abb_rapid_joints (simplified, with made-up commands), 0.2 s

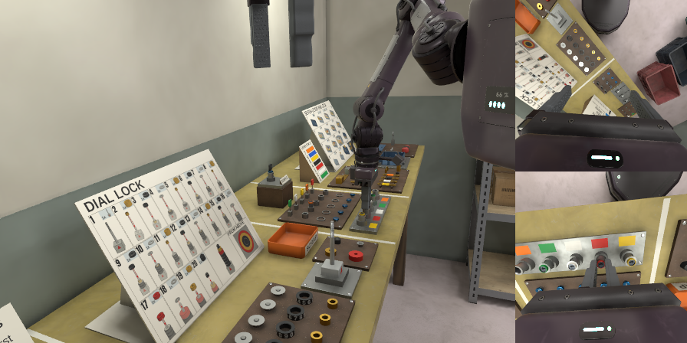R joints 47 130 -115 121 -26 -1 117, 54 -520 45, 0 0 -100, 69 72 0, 14. L joints 147 -11 -135 63 -77 74 147, 512 -6 476, 0 0 -100, 0 100 0, 110. Torso joints 796. Base. Camera 673 413 471, -28 -92 -27, -95 31 -6
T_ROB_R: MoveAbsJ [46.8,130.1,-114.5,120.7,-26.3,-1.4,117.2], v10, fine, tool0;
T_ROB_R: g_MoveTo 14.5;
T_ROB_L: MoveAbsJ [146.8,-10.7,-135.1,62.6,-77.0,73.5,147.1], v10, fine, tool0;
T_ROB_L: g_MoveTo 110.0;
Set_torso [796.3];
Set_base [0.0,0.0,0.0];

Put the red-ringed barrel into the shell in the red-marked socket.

T_ROB_R: MoveAbsJ [46.8,130.0,-114.5,120.7,-26.3,-1.3,117.1], v10, fine, tool0;
T_ROB_R: g_MoveTo 36.4;
Set_base [0.1,0.2,0.0];
